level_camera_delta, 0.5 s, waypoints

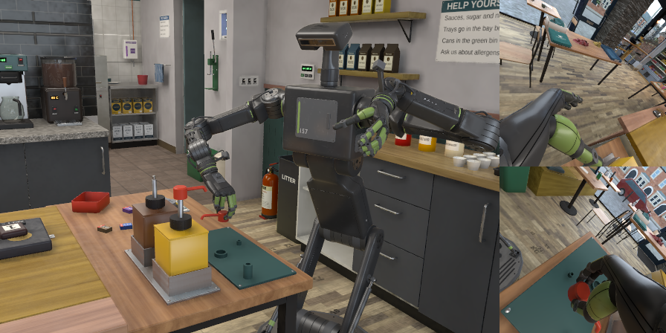R -74 522 1447, -1 100 -1, 72 0 -69, 27, tips 16 25 124, 23 66 125, 5 66 125, -10 42 56, -22 41 52. L 253 200 1148, -86 45 -25, -37 -21 91, 96, tips 15 12 123, 21 -106 124, 4 -106 125, -13 -107 122, -28 -104 102. Base. Camera 613, 1 24 97, 100 -2 0

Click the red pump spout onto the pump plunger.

R461428475499582499485t503540482i497477492m500479490r500500500l501499501 L500500500500500500500 B500500500
